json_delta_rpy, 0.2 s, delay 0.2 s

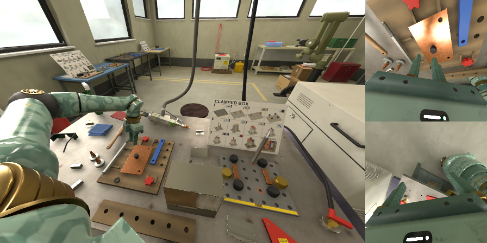R 267 -480 252, -1 0 -100, -91 42 1, 110. L 387 517 132, -26 4 -97, -16 -99 0, 27. Base. Head 33 37. Camera 151 48 607, 67 44 -60, 55 -84 0

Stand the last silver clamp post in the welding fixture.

{"left": {"position": {"x": -26.8, "y": 27.6, "z": -14.6}, "rotation": {"roll": -0.3, "pitch": 2.0, "yaw": 11.3}}}
